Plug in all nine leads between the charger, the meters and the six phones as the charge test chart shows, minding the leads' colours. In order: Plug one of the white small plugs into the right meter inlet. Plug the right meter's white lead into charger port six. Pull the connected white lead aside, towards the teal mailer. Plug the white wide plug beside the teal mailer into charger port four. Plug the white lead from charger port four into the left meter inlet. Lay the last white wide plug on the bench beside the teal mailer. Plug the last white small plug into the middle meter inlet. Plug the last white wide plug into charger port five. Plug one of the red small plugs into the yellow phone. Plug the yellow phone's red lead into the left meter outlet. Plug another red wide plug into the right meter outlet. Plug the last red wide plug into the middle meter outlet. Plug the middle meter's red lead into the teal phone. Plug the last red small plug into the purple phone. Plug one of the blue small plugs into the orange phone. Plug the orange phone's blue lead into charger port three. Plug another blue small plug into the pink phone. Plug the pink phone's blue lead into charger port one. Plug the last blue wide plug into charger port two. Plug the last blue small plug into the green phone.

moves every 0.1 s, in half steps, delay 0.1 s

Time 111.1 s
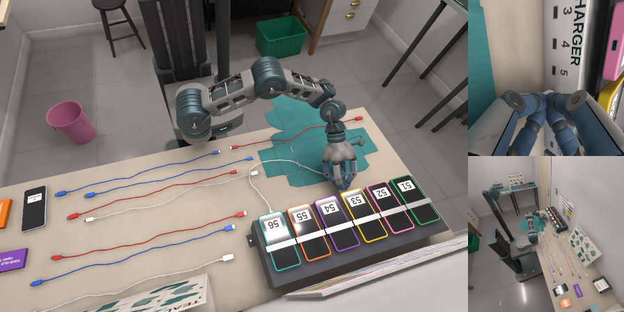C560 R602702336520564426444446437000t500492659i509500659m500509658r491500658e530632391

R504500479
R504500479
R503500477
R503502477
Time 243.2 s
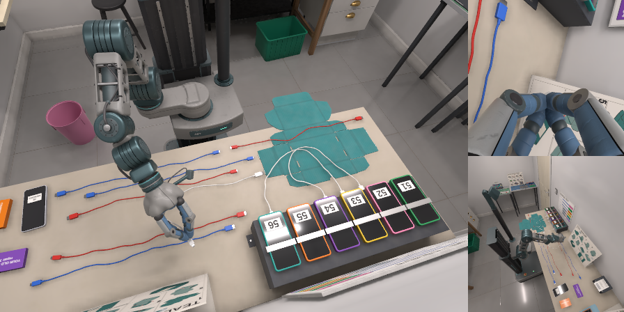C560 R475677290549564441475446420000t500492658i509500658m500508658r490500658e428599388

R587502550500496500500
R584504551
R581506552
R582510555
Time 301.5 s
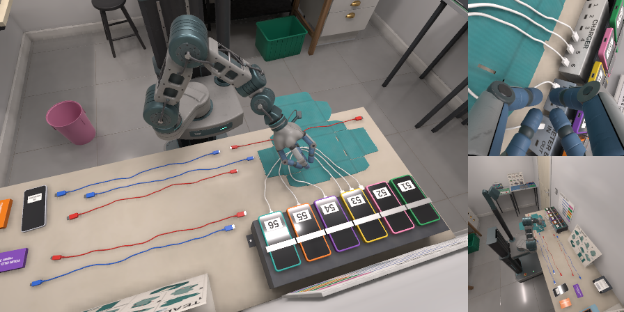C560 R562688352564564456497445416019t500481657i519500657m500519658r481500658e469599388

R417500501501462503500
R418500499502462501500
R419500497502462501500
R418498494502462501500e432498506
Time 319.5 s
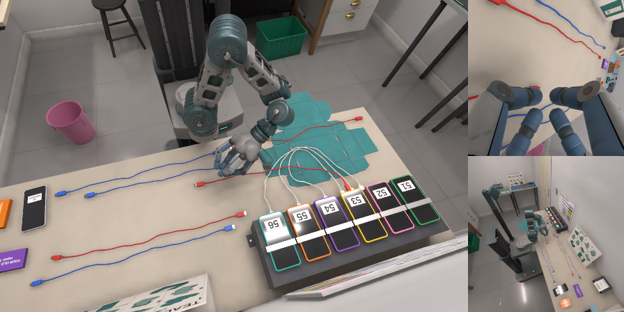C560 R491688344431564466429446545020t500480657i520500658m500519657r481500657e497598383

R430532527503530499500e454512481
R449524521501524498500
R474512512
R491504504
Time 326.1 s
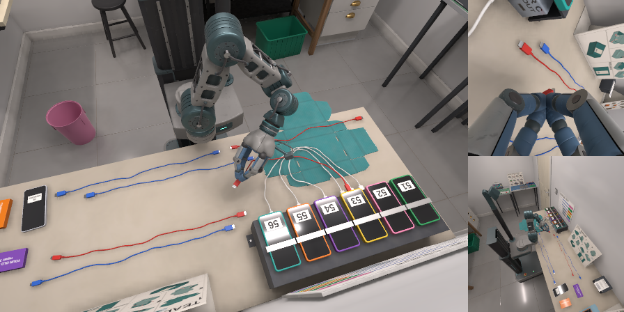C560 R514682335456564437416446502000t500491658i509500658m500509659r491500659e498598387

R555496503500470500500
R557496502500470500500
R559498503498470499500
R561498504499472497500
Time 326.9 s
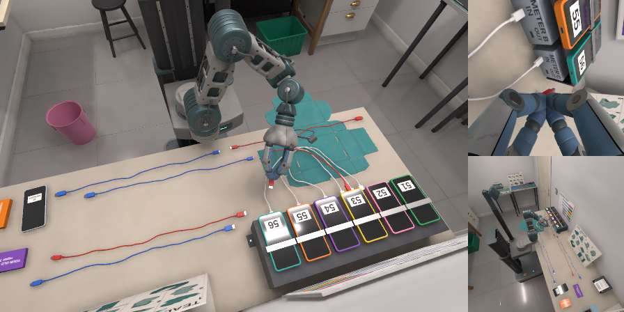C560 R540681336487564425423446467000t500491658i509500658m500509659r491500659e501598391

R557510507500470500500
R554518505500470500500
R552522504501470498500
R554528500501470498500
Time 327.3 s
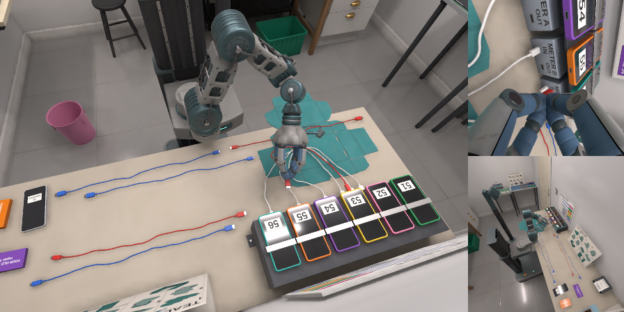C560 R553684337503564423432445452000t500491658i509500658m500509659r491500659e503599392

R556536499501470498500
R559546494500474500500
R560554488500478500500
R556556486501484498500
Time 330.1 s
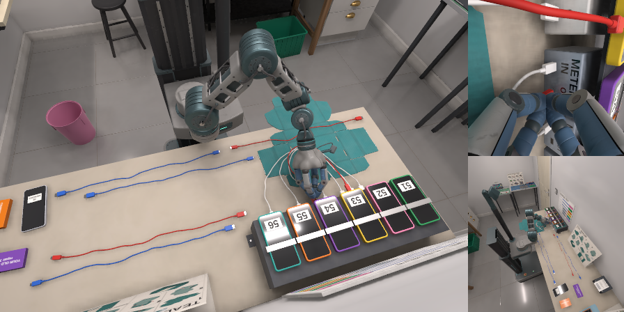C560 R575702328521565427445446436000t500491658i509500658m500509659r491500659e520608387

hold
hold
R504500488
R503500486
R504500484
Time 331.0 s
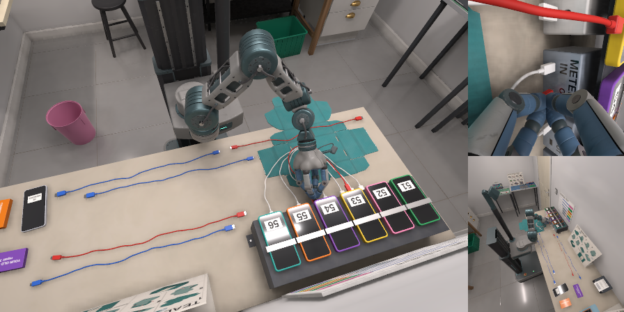C560 R575702327520565427445446436000t500491658i509500658m500509659r491500659e520608387

hold
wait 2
R502500492
R500500496i458500464m500457463r543500464
R501502498t500521485i468500475m500467474r532500474
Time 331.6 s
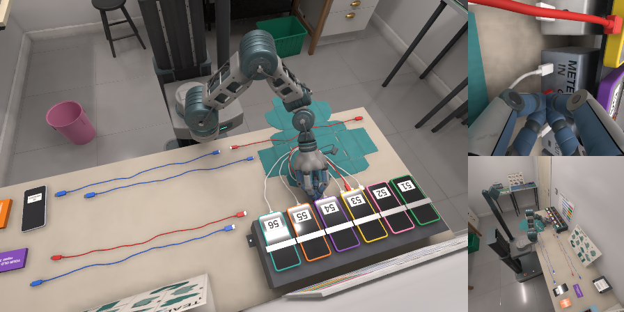C560 R575702327521565427445446436000t500491658i509500658m500509659r491500659e520608387

R500502500t500504495i491500491m500490491r510500491
R500500500t500491499i508500498m500508498r492500498
Rt500490500i510500499m500510499r490500499
R497494505
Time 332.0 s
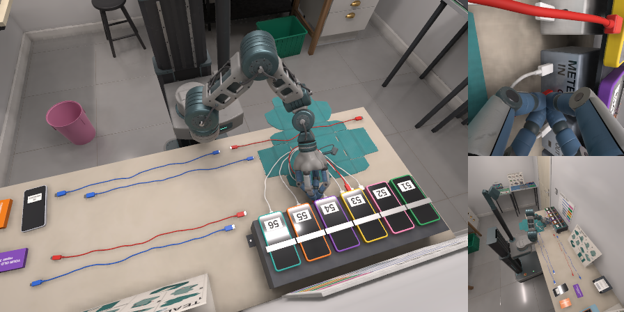C560 R575702326521564426444446437007t500487656i512500656m500513657r488500657e520609387

R495488511t500496501i505500501
R491478518r498500501
R482470522500496500500
R458466526500484500500
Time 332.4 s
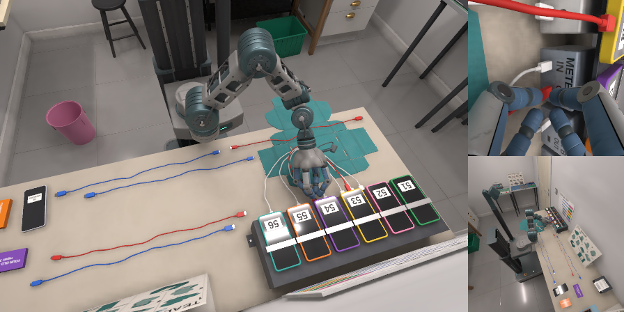C560 R574699329521564426445446437020t500481657i519500657m500519658r481500657e516606388

R432464524500474500500
R415466522500466500500
R410470517500464500500
R411478509502462501500e339478477
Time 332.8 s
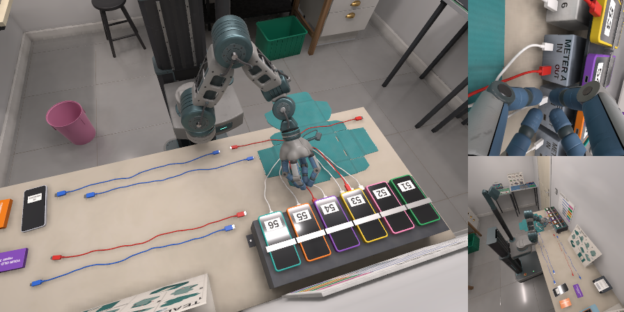C560 R560691335536564432458446427020t500481657i519500657m500519658r481500658e491597386

R413486499502460501500e342488481
R415492491502460501500e353490489
R425496484502460501500e369492499
R430498478502460501500e385496507
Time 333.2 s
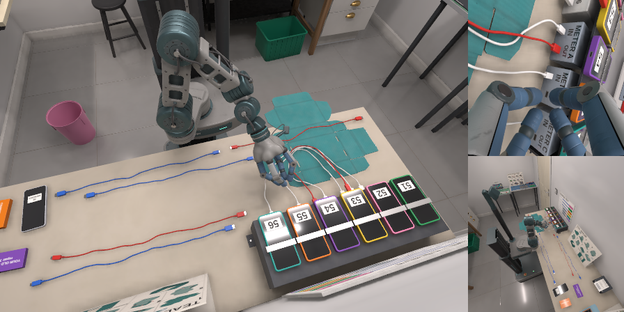C560 R543689335552565445481446418020t500481657i519500657m500519658r481500658e461594384

R429496471501460498500e406498513
R436496468501460498500e430504505
R437492461501460498500e453508487
R440492459501458498500e464514469
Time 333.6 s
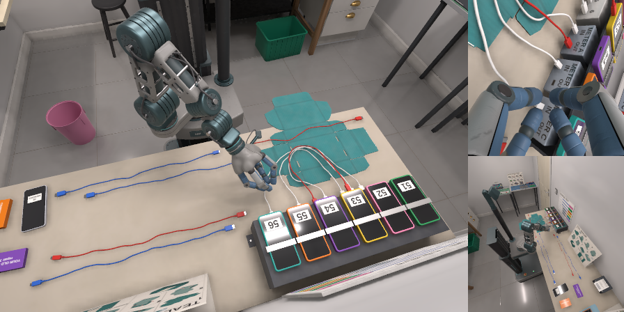C560 R529689329565565461504446416020t500481657i519500657m500520658r481500658e446595384

R442494455501458498500e472520450
R442496451501458498500e475524434
R444498447501458498500e474534422
R448504443501460498500
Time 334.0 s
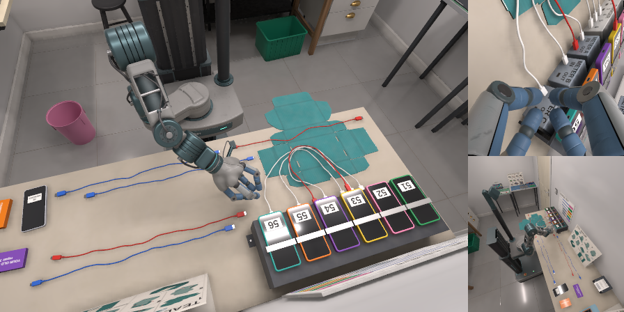C560 R518687321574565482528446421020t500481657i519500657m500520658r481500658e440600373

R449510441501460498500
R455518439500460500500
R460524442500462500500
R468522452501470498500
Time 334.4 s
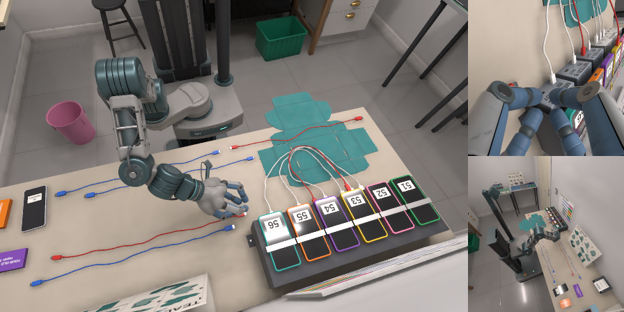C560 R508690310576565504550446432020t500481657i519500657m500520658r481500658e437611353

R478518464499478497500
R489512481498488499500
R496504494
hold
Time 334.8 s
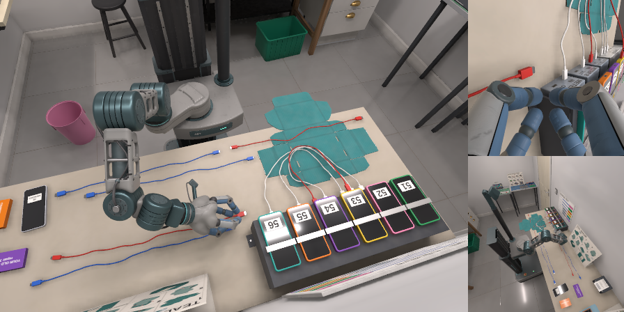C560 R504693304575564515558446439020t500481657i519500657m500520658r481500658e436617345

hold
hold
R504516511500498500500t500502499i497500499m500496498r505500498
R505532521500496500500t500510495i486500493m500485492r515500492
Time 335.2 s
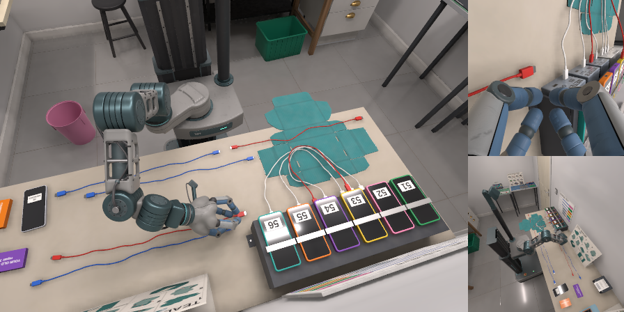C560 R504694304575564515558446440019t500481657i519500657m500519657r481500657e436617345

R505542525500494500500t500504498i494500497m500494497r507500497
R506542523500494500500t500510495i485500492m500485492r515500492
R507538517t500509496i486500492m500485492r514500492
R508532511502498501500t500514492i477500485m500477485r523500485
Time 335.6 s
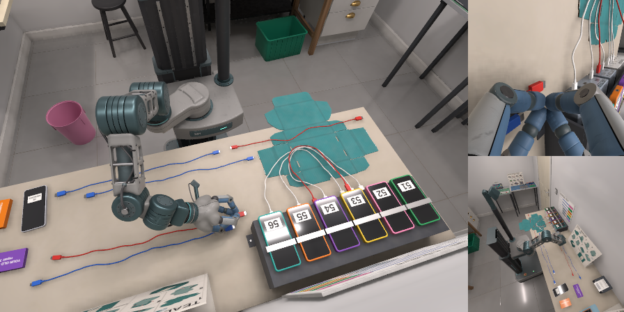C560 R505703309575564518560446442003t500488654i510500653m500511653r490500653e437620343

R504522504t500495504i507500504m500506504r493500504
R503514504t500495502i505500502m500504502r496500502
R502508501t500493503i508500504m500508504r492500504
R500504500t500497501i504500502m500504502r495500502
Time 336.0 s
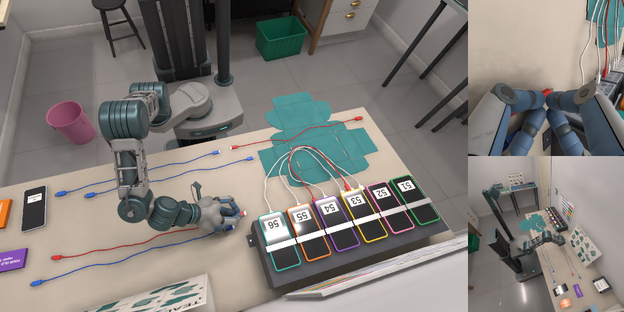C560 R506706310574564518561446442011t500484656i514500655m500515656r486500656e438621342

hold
Rt500503501i497500501m500497501r502500502
Rt500504501m500496501
Rt500504500i496500500m500495500r503500501
Rt500506500i495500500m500494500r505500500
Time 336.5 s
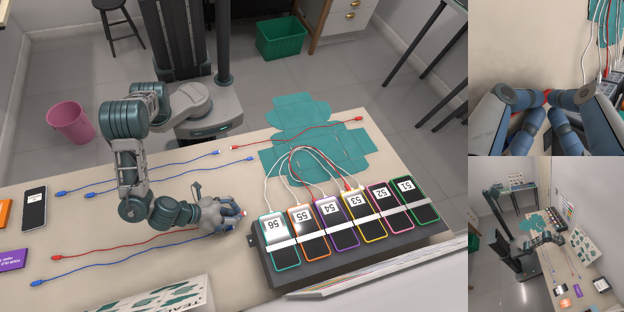C560 R506706310574564518561446442010t500485658i514500657m500514658r487500658e438621342

Rt500506500i495500500m500494500r506500500
Ri495500500m500494500
Rt500506499i494500500m500493499r506500499
Rt500508496i489500495m500488494r512500494
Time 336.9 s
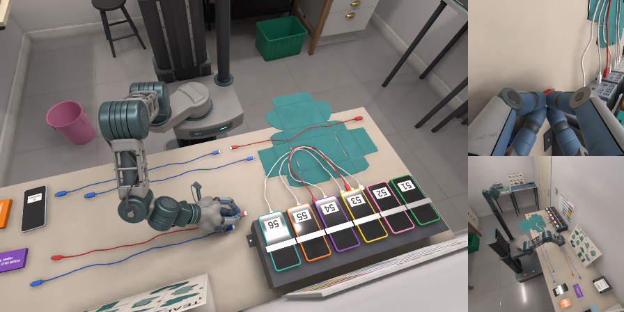C560 R506706310574564518561446442003t500489659i512500659m500512660r490500659e438621342

Rt500520488i473500482m500471481r528500481
Rt500524485i466500475m500464474r535500475
Rt500524485r534500475
Rt500524484i467500475m500465474r535500474
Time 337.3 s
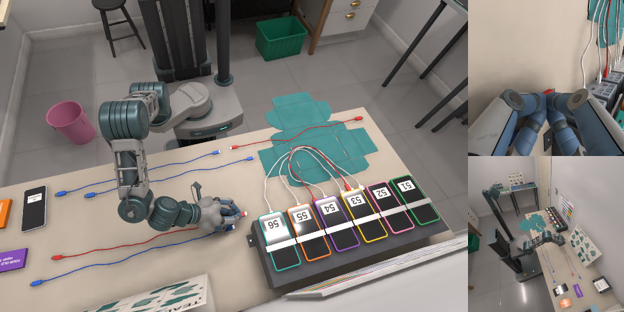C560 R506706310574564518561446442000t500491658i509500658m500509659r491500659e438621342

Ri466500474m500464473r536500473
Rt500525483m500464472r536500472
Rt500526483i465500473m500463472r537500472
Rt500526482i464500472m500462470r538500470
Rt500527482i463500471
Rt500527481m500461469r539500469
Rt500528481i462500470m500460468r540500468
Rt500528480i462500469m500460467r540500467
Ri461500468m500459466r541500466
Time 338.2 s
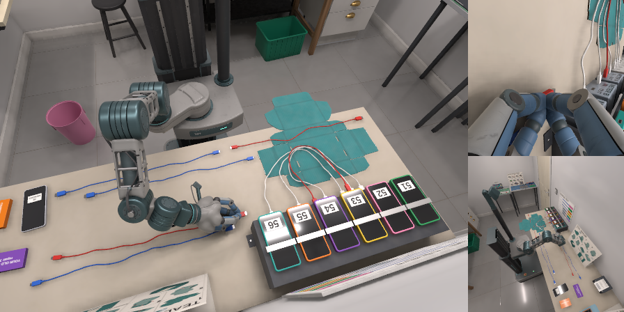C560 R506706310574564518561446442000t500491658i509500658m500509659r491500659e438621342

Rt500529479i460500467r542500465
Rt500530479i460500466m500458464r542500464
Rt500530478i459500465m500457463r543500463
R500496500i459500464r544500462
R500490500
R498482499
R496476496
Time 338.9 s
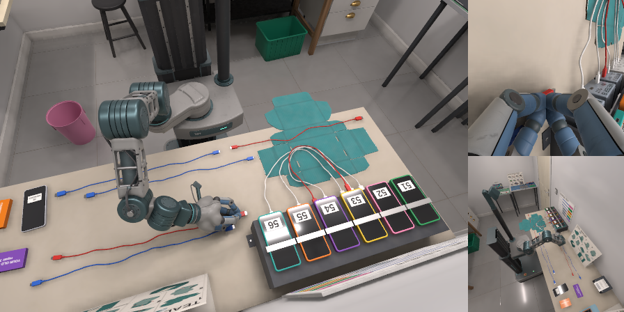C560 R506704310574564518561446442000t500491658i509500658m500509659r491500659e438620343

R494470490
R490466484
R489472486
R495486493
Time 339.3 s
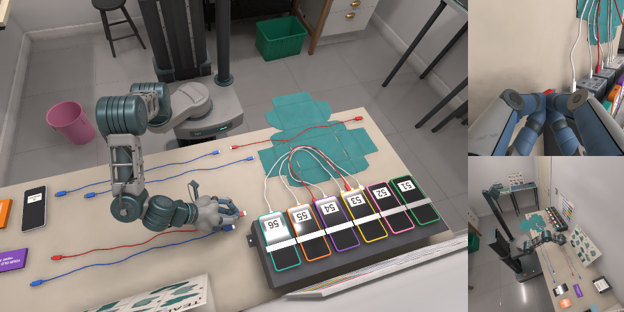C560 R504698307574564518561446442000t500491658i509500658m500509659r491500659e437618343

hold
hold
hold
R519496516500508500500
R540490531500516500500
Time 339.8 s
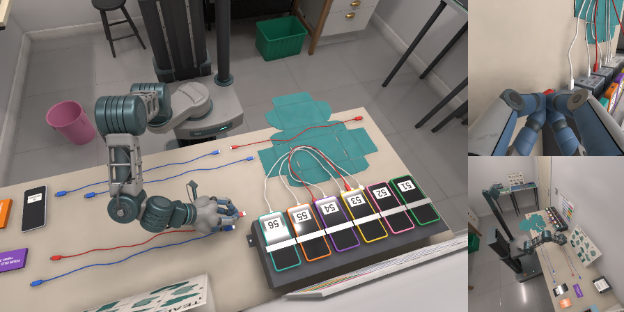C560 R504698307575564518560446441000t500491658i509500658m500509659r491500659e437617344

R553486542498524499500
R553490542500528500500
R552492544500530500500
R552494544499530502500
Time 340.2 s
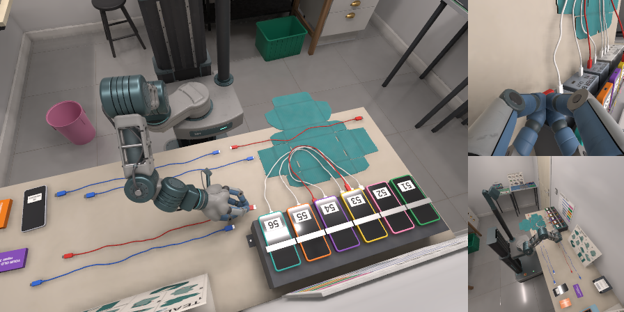C560 R515696315577564505549446432000t500491658i509500658m500509659r491500659e442608356

R547498544499530502500e522468563
R544500542500530500500e519474559
R537498537500530500500
R535498533500528500500
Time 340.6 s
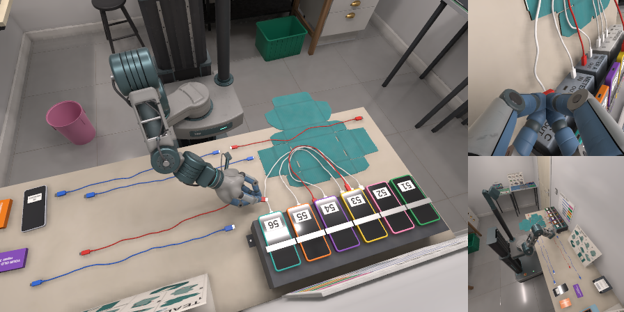C560 R525695323576564488533446423000t500491658i509500658m500509659r491500659e447602369

R530500529500528500500
R526500524500530500500
R520500519500530500500
R516500513499530502500
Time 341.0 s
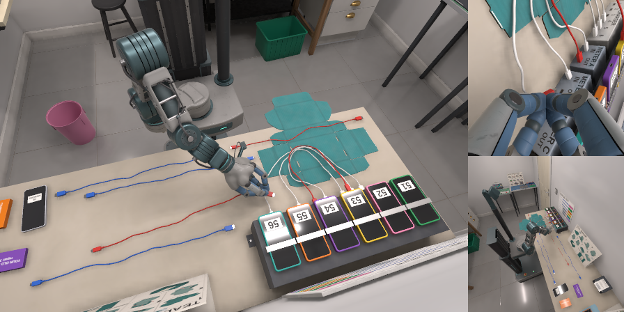C560 R531695329572564472516446417000t500491658i509500658m500509659r491500659e451598377

R508500506499530502500e512496533
R505502503500530500500e511502530
R503502499500530500500
R501504498500530500500
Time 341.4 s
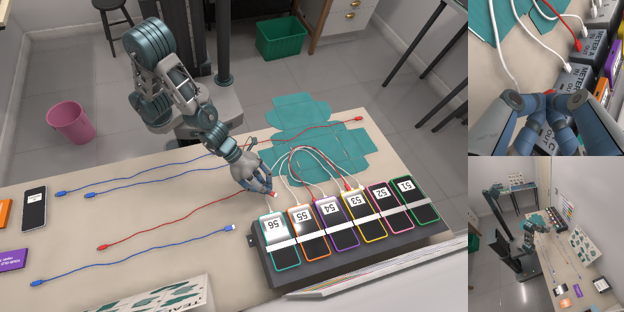C560 R532696329564564458498446416000t500491658i509500658m500509659r491500659e454597383

R498504495500530500500
R495506493499530502500
R496506491499530502500
R496508491500530500500
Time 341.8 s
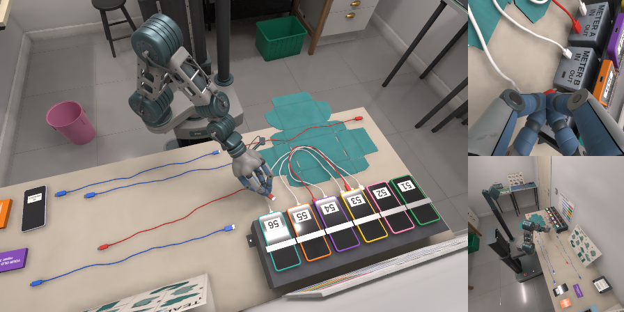C560 R531696328553564445481446418000t500491658i509500658m500509659r491500659e459598385

R492506489500530500500
R488508487500530500500
R485508486500530500500
R483508485499530502500
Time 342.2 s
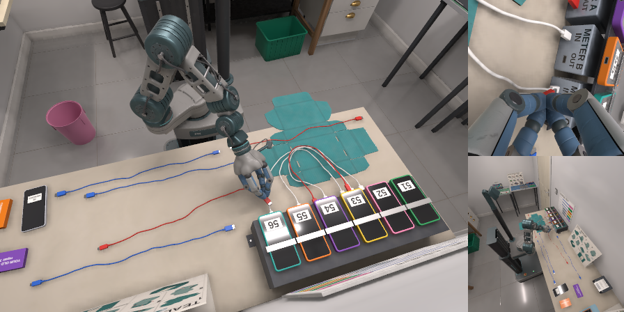C560 R529698325541564435464446424000t500491658i509500658m500509659r491500659e465601387

R480510483499530502500
R480512481500530500500e536512496
R480510483500526500500
R482508487500518500500
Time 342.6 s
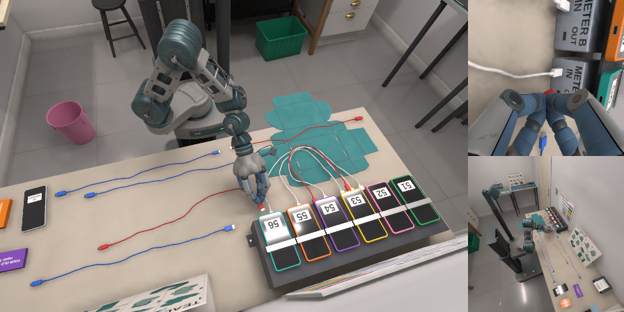C560 R525700321526565428448446433000t500491658i509500658m500509659r491500659e472603387

R490504493498510499500
R495502497
R500502500
hold
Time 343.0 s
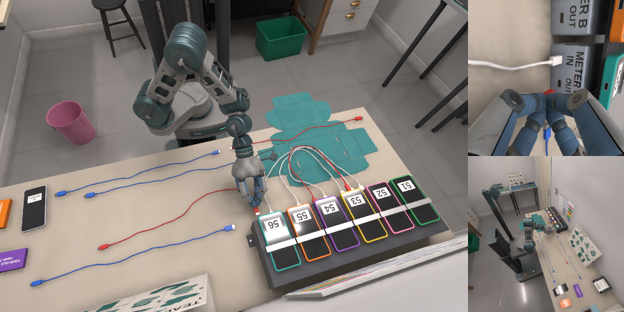C560 R523701320521564426444446437000t500491658i509500658m500509659r491500659e473604387

hold
R505504494502500501500
R511508488
R512508486502500501500
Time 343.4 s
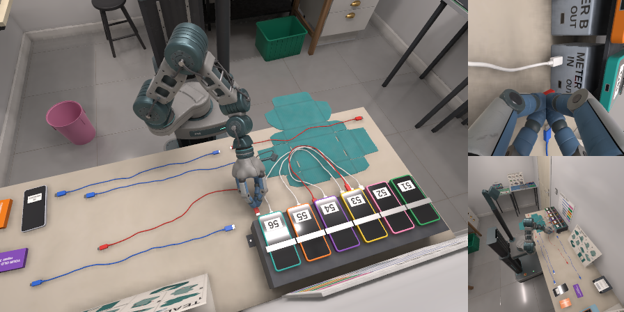C560 R524702319521565427444446437000t500491658i509500658m500509659r491500659e474605386

R509506487502500501500
R505504489
R505502491
R504500493
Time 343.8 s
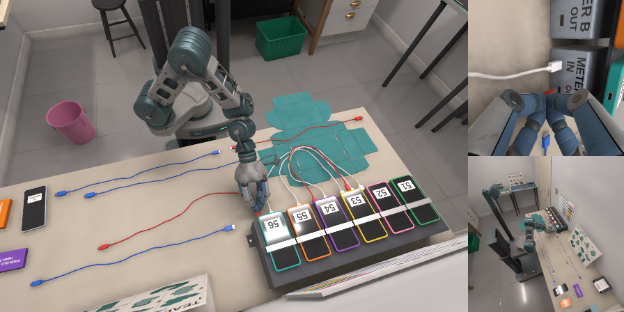C560 R525703316520565427444446436000t500491658i509500658m500509659r491500659e476605384

R501498494
R501500494
R502500492
R502500492
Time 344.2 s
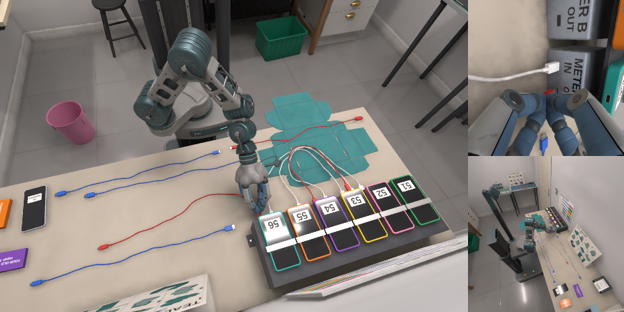C560 R525703315521565427444447436000t500491658i509500658m500509659r491500659e476605383

R502500492
R503498490
R503498490
R503498490
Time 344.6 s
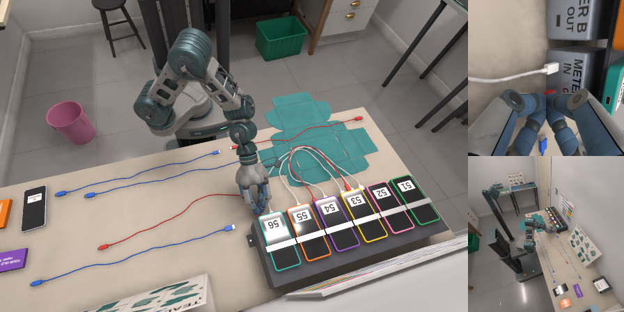C560 R526703314520566428445447436000t500491658i509500658m500509659r491500659e476605383

hold
hold
R504500488
R505500487
R504498484
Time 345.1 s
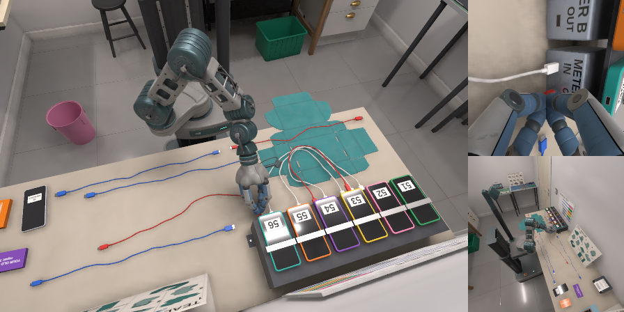C560 R526703314520566428445447436000t500491658i509500658m500509659r491500659e476605382

hold
R504498484
hold
hold
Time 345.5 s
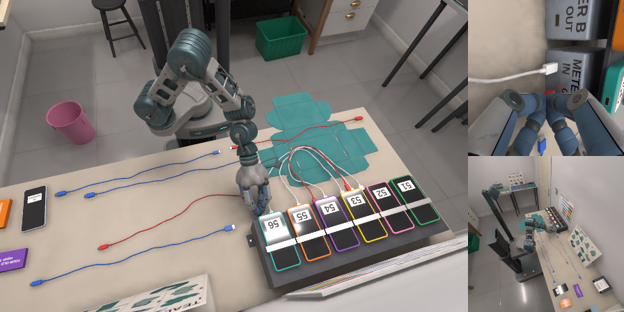C560 R526703314520566428445447436000t500491658i509500658m500509659r491500659e476605382

R505500487
R505500485
hold
R505498482
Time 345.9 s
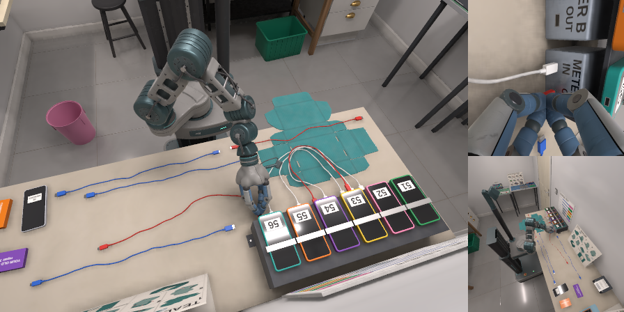C560 R526703314520566428445447436000t500491658i509500658m500509659r491500659e476605382

R505498480
hold
hold
hold
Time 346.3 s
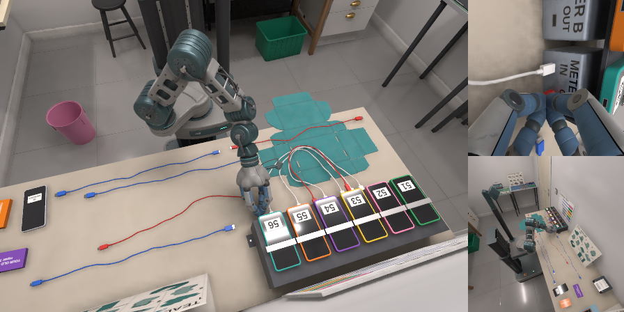C560 R526702313520566428445447436000t500491658i509500658m500509659r491500659e476606382

R502500492
R500500496i459500465r543500463
R501500498t500521485i469500476m500468475r533500475
R500500500t500504495i491500492m500491491r510500491
Rt500491499i508500499m500508498r492500498
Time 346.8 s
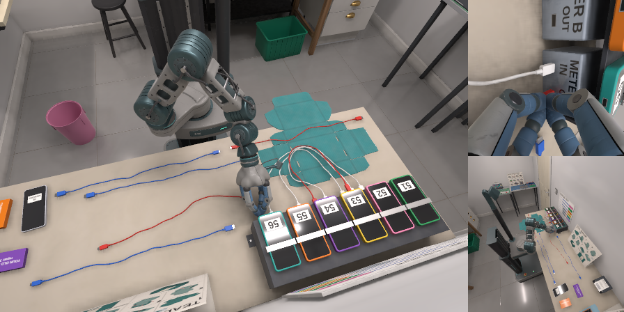C560 R526702313520566427444447436000t500491658i509500658m500509659r491500659e476606382

R499500502t500490500i510500500m500510499r490500499
R497494505
R497488510
R498476517
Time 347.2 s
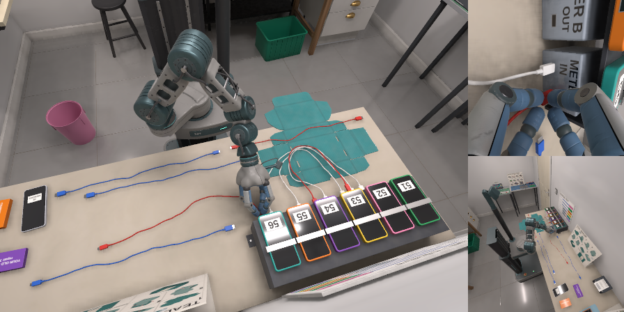C560 R526702314521565427444447436018t500481657i518500657m500518657r482500657e475605383

R500466527498498499500r499500500
R513454540498494499500
R528442552497492501500
R540436563499488502500
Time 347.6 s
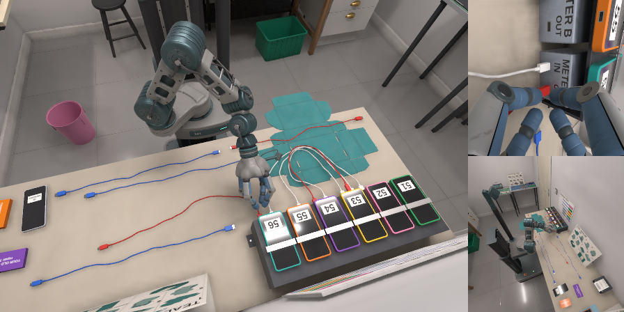C560 R527694320523565427446446435020t500481657i519500658m500520657r481500657e470601387

R548434569500484500500e473474509
R554442574500480500500e485476499
R564458577500476500500e500484496
R572474579500474500500
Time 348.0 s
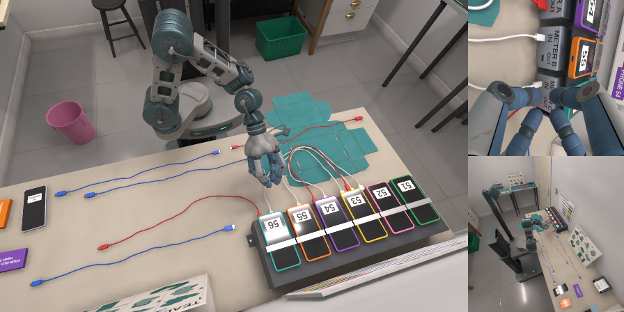C560 R538681335532564431455446429020t500480657i519500658m500520657r481500657e466596388

R577488579500472500500
R583496575500470500500
R584496574500468500500
R586498570500464500500
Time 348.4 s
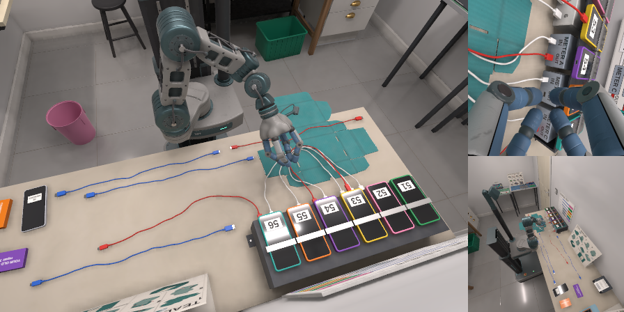C560 R555678352546564439470446421020t500480657i519500658m500520657r481500657e472596390

R586498568500462500500
R587498567500462500500
R588498565500462500500
R589498563501462498500
